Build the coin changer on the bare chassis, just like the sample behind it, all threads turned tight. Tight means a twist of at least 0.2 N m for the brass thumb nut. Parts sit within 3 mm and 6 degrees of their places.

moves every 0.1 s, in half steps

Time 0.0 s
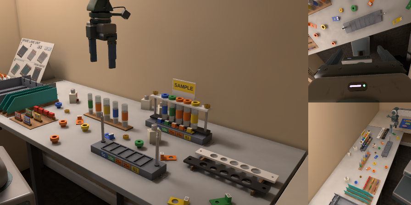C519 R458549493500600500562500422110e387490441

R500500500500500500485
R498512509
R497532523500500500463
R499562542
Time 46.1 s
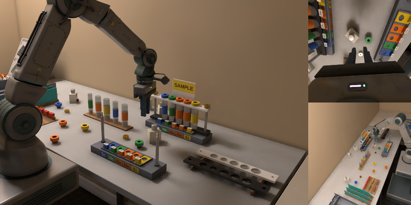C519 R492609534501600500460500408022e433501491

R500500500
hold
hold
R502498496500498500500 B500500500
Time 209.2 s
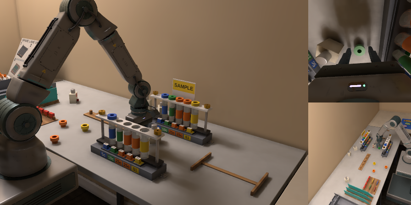C519 R487637525500600500437500422053e440509500

R500500500500500500471
hold
hold
hold
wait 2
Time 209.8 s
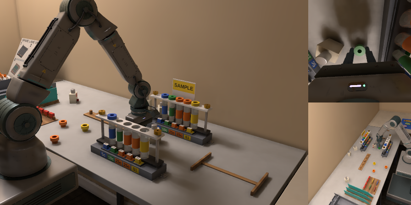C519 R487637525500600500437500422034e440509500

R500478500
R500452500
R500416500
R500386497
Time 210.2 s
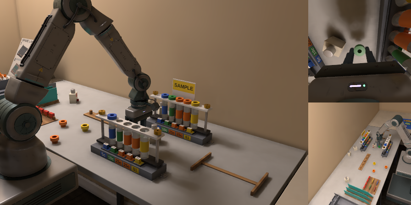C519 R487627525500600500437500422034e434504496

R495372494
R488374484
R470388468
R451410447
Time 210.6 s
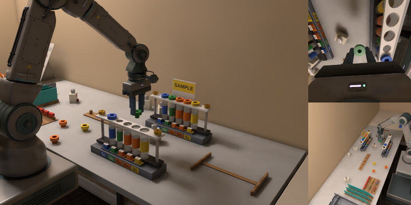C519 R483601522500600500437500422034e420494483

R431452427
R426494421
R450524445
R480532478
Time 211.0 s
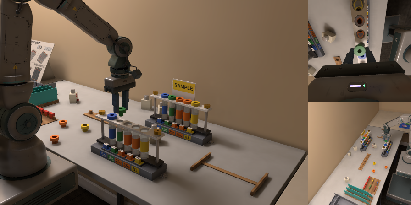C519 R470596507500600501437500422034e408490468

R498524497
hold
hold
hold
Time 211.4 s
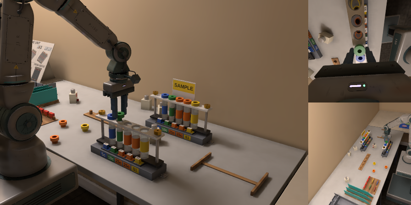C519 R469599506500600500437500422034e409490469

hold
R500504500
R499508498
R499510498
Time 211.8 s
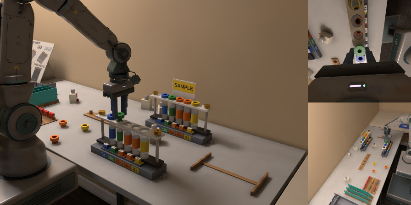C519 R469600506500600500437500422034e409490469

R499508498
R498506501
R500506500
R500508500
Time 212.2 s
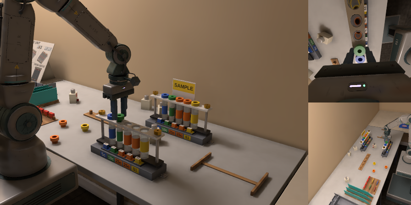C519 R469601506500600500437500422034e410490470

R500500500
hold
hold
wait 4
R498498501
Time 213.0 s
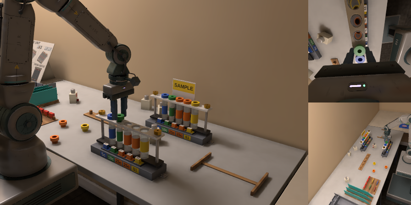C519 R469601506500600500437500422034e410490470

hold
R501498502
hold
R501502502
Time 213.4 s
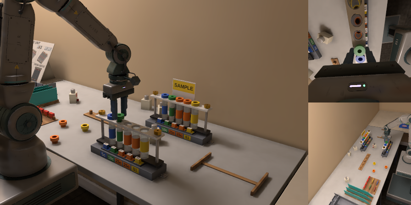C519 R469601507500600500437500422034e409490470

R500506500
R500506500
R500506500
R502506499
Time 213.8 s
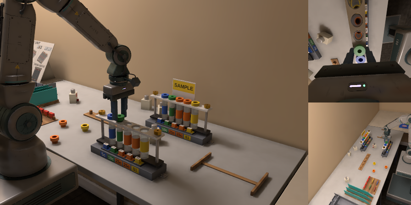C519 R469602507500600500437500422034e410490470

R502508499
R500508500
R500506500
R500504500
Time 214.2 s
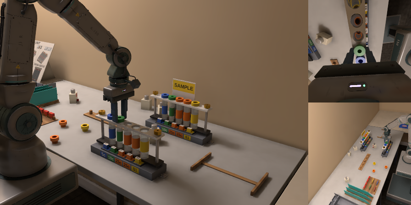C519 R469604507500600500437500422034e411491471

hold
hold
R500500500500500500513
hold
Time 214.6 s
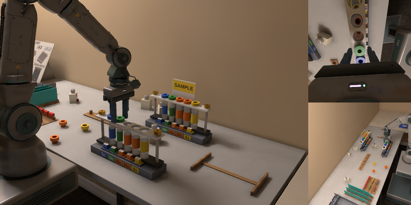C519 R469604507500600500437500422047e411491471

hold
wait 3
R495476507
R482454516500500500503
R452456543
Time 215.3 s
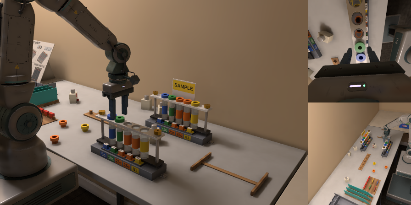C519 R468599508500600500437500422050e408490468

R426472568
R413480581
R412480582500500500503
R412480582
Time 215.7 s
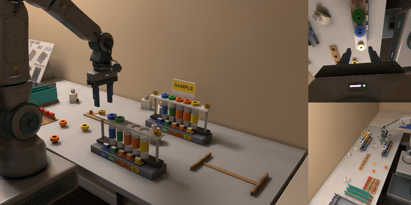C519 R450593524500600500437500422053e403489466

R410486583
R410494583
R412504582
R416526578
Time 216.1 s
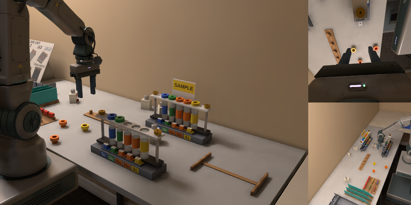C519 R431592542500600499437500422053e403490471

R420548573
R425566569
R429574565
R432578563
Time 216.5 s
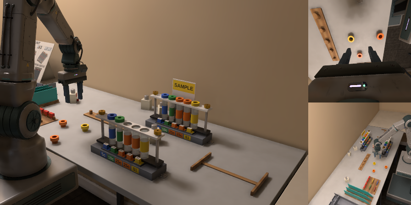C519 R414605557500600499437500422053e404493488

R434580562
R433582560
R436582558
R452570545
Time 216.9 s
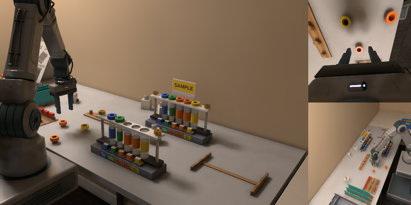C519 R400622570500600499437500422053e402502508

R469554529
R487530513
hold
hold
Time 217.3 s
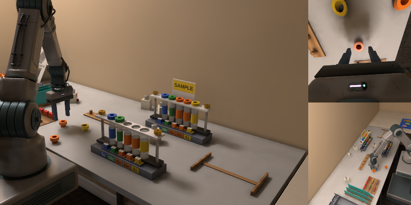C519 R395630574500600500437500422053e400507515

hold
hold
hold
R501514502
R504526502
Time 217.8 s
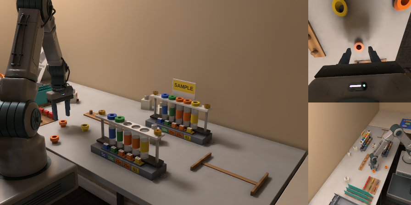C519 R396631574500600500437500422053e400507516

R504530502
R501526502
R500520500
R500512500
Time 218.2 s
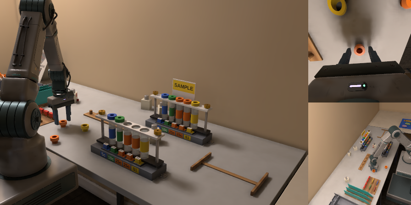C519 R396637575500600500437500422053e400510520

hold
hold
R500500500500500500471
hold
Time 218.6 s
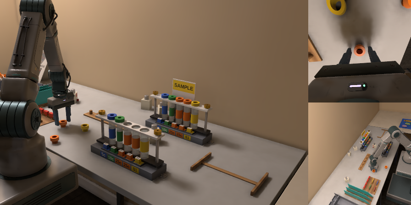C519 R396637575500600500437500422036e400510520

hold
hold
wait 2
R506482495
R516462485
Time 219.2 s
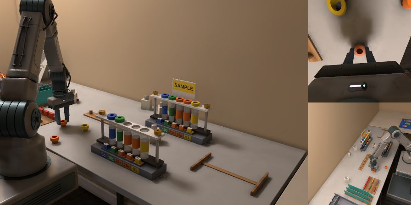C519 R397636574500600500437500422034e401509519

R540440464
R562428444
R572422433
R573422431
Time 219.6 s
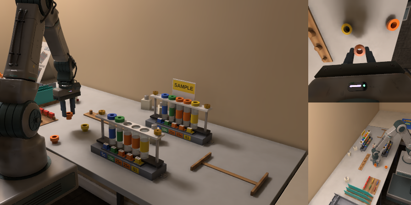C519 R408622564500600500437500422034e405499503

R572422433
R574422435
R577426432
R579432428
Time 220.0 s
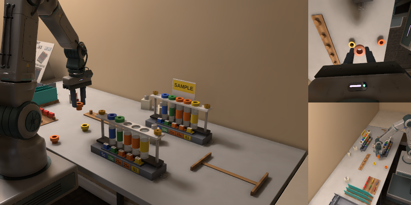C519 R424605549500600500437500422034e405492483

R580440424
R582448423
R586458422
R590468420
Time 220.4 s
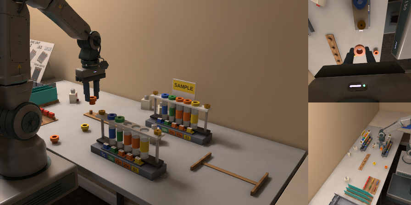C519 R442593533500600500437500422034e403489468

R593480417
R594490416
R594496416
R592502416
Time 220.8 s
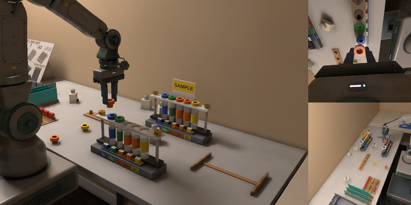C519 R462590514499600500437500422034e404489464

R585520421
R575538431
R546542459
R517536486
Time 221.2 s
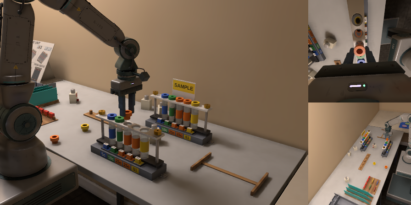C519 R477597500499600500437500422034e411490469

R502522499
R498508501
hold
hold
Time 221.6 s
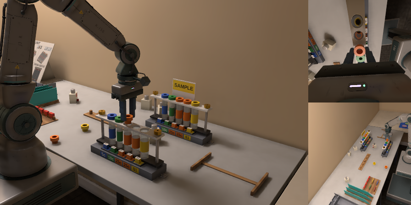C519 R477599500500600500437500422034e412491470

hold
hold
R498504501
R497508500
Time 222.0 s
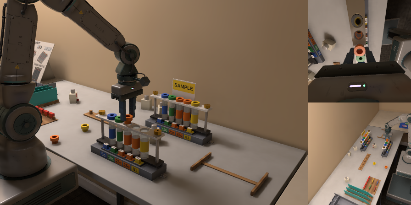C519 R477600500500600500437500422034e412491470

R497508500
R500506500
R500506500
R500506500
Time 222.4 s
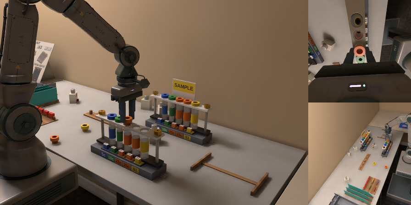C519 R477602500500600500437500422034e413491471

R500504500
R500504500
R500506500
R502508499
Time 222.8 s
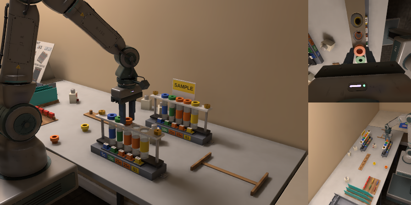C519 R477603500500600500437500422034e413491471

R502508499
R500508500
hold
hold
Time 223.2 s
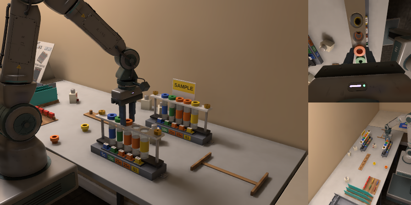C519 R477604500500600500437500422034e414491472

R500500500500498500514
hold
hold
hold
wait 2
